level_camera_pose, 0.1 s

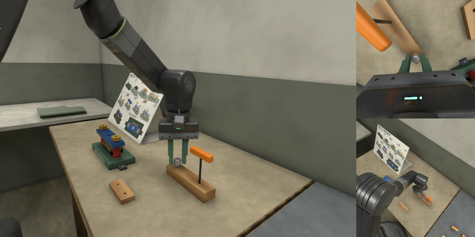R 5 286 552, 1 100 0, -99 1 -11, 27. Base. Camera 342, 1 28 96, 100 -2 0
R501572388501600500401501489027 B500500500

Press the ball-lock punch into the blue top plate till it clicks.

R501572388500600500401501489000
